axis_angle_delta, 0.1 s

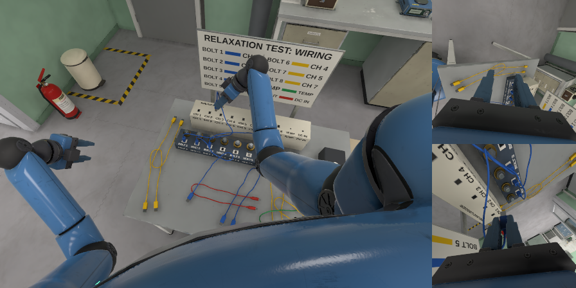R 613 -236 1089, 21 50 -84, -63 72 28, 15. L 556 265 1124, 40 -32 -86, 67 -54 51, 40. Base. Head -21 60. Camera 92 -24 1747, 46 -18 -87, -36 -93 0

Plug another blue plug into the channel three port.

right position: 2.2 -2.6 -3.8; rotation: -0.34 -0.72 0.60 15.3; gripper: 0.0
left position: 0.0 0.0 0.0
base: 0.0 0.0 0.0
head: 0.1 0.0
